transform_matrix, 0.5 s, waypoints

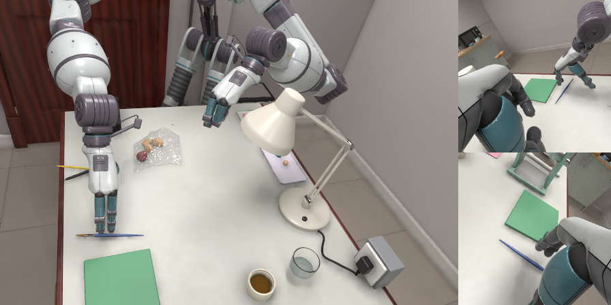R 872 242 61, -3 -4 -100, 78 63 -4, 119, tips 21 -14 152, 30 130 154, 6 130 155. L 618 395 252, 15 -12 -98, -99 -2 -15, 9, tips 24 -37 133, 26 -78 135, 8 -54 93. Camera 1312 677 808, -72 -23 -65, -44 88 17
right matrix: -0.628 0.778 -0.025 0.872 0.778 0.627 -0.037 0.242 -0.013 -0.043 -0.999 0.061; gripper: 0.119; thumb: 0.021 -0.014 0.152; index: 0.030 0.130 0.154; middle: 0.006 0.130 0.155
left matrix: -0.002 -0.989 0.149 0.618 -0.992 -0.016 -0.123 0.395 0.124 -0.148 -0.981 0.252; gripper: 0.009; thumb: 0.024 -0.037 0.133; index: 0.026 -0.078 0.135; middle: 0.008 -0.054 0.093

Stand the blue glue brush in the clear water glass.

right matrix: -0.629 0.777 -0.028 0.871 0.777 0.628 -0.037 0.241 -0.012 -0.045 -0.999 0.066; middle: 0.006 0.131 0.155
left matrix: -0.004 -0.987 0.161 0.623 -0.991 -0.018 -0.133 0.392 0.135 -0.160 -0.978 0.249; thumb: 0.024 -0.038 0.133; index: 0.026 -0.079 0.135; middle: 0.008 -0.055 0.093
